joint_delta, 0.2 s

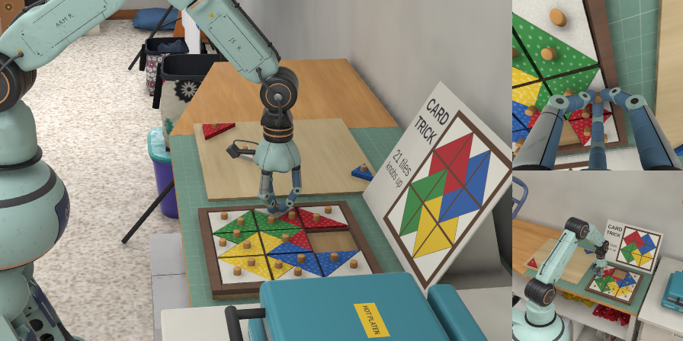R joints 12 41 93 1 41 -58, 525 -116 39, 0 0 -100, 70 71 -1, 8, tips 0 -11 146, 11 6 146, -10 6 146. Torso joints 307. Base. Camera 249 -1655 842, 14 90 -42, 99 -14 2

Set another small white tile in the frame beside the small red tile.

R500504499500496500492t500513493i481490488m519491488
